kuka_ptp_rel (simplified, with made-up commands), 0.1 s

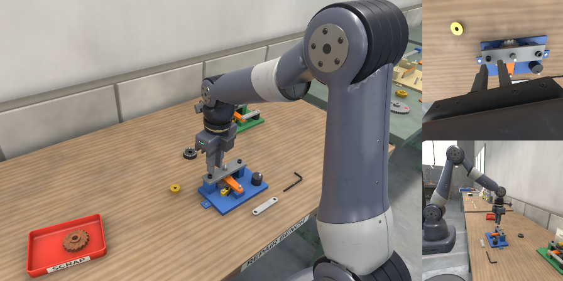R joints 4 28 92 0 60 163, 480 -30 107, -1 -1 -100, 23 -97 0, 22. Torso joints 484. Base. Camera 14 365 641, 63 -51 -59, -60 -80 5

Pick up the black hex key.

PTP_REL {A1 3.11, A2 -1.38, A3 1.60, A4 0.41, A5 -0.29, A6 -7.48}
